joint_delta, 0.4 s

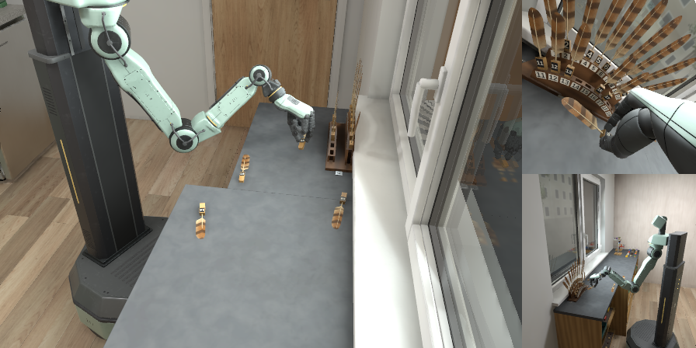R joints -48 21 111 -30 -92 23, 551 371 830, 20 -5 -98, 97 18 18, 2, tips 19 41 149, 21 71 150, 8 52 79, -13 50 71. Torso joints 484. Base. Camera 1212 -868 1643, -46 68 -57, 83 56 1

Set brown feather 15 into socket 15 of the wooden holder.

R461471517411577845498t502517495i502484494m500502497r500501497 B500500500
